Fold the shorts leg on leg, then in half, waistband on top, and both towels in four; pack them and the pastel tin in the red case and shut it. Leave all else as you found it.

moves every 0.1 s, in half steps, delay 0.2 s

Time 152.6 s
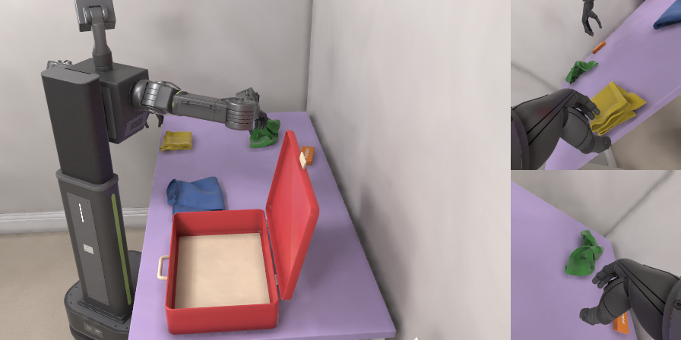C531 R504739732500600500545500590045t512511605i518568606m504568605r489568602l477570592e487679635 L395753774509600501401509494039t513487604i518435606m503434606r490434602l476433592e298698793

B506523435
B507525429
B507526424
B507527421
B508527419
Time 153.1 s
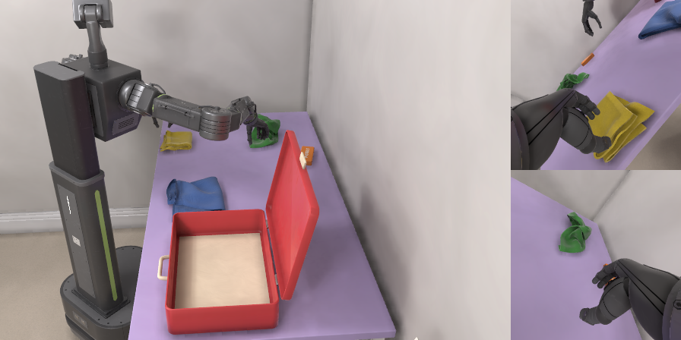C531 R504739706500600500564500577045t512511605i518568606m504568605r489568602l477570592e463679616 L408753773509600499402509517039t513487604i518435606m503434606r490434602l476433592e319698815

B508528419
B508527421
B507526424
B507524428
B506523433
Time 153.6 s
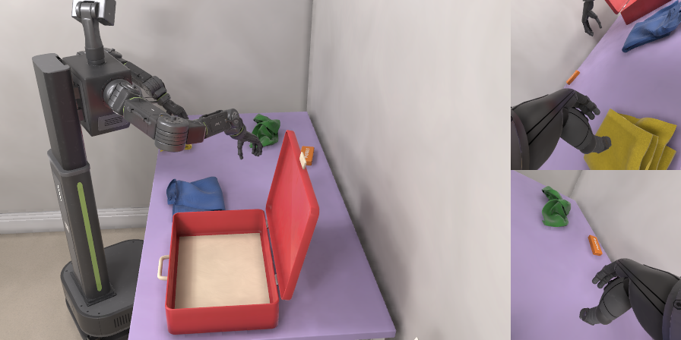C531 R495739676500600500584500554045t512511605i518568606m504568605r489568602l477570592e430679602 L423753768508600496411509545039t513487604i518435606m503434606r490434602l476433592e350698834

B505521440
B504518448
B504514458
B503511468
B502508478
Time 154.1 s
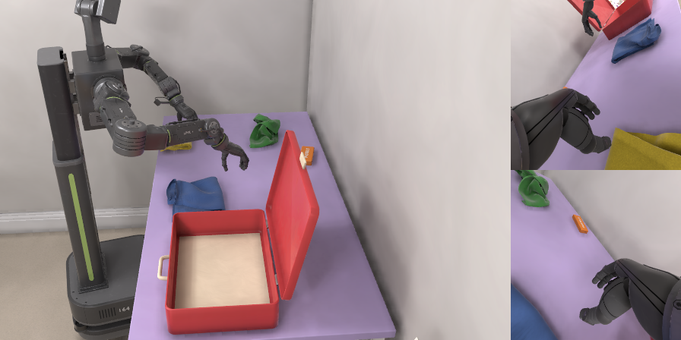C531 R483739656500600500594500534045t512511605i518568606m504568605r489568602l477570592e404679598 L433753761507600494424509564039t513487604i518435606m503434606r490434602l476433592e375698842

B500504488
hold
hold
hold
hold
